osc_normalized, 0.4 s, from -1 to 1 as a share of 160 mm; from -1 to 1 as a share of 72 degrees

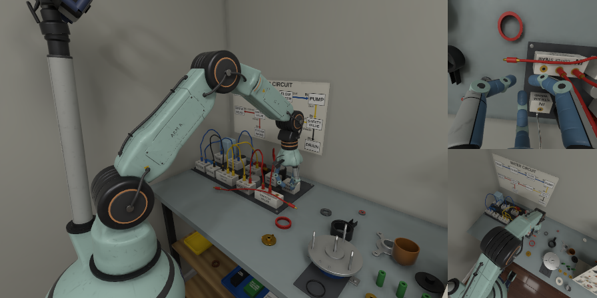R 544 -85 113, -1 -6 -100, 43 90 -6, 24, tips 0 -20 147, 18 10 147, -17 10 147. Base. Camera -153 -513 590, 61 70 -38, 74 -67 -5

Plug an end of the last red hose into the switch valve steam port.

[-0.087, -0.076, -0.106, -0.323, -0.005, 0.046, 0.66, 0.000, 0.000, 0.000, 0.000, 0.000, 0.000, 0.000, 0.000, 0.000, 0.000, 0.000, 0.000]
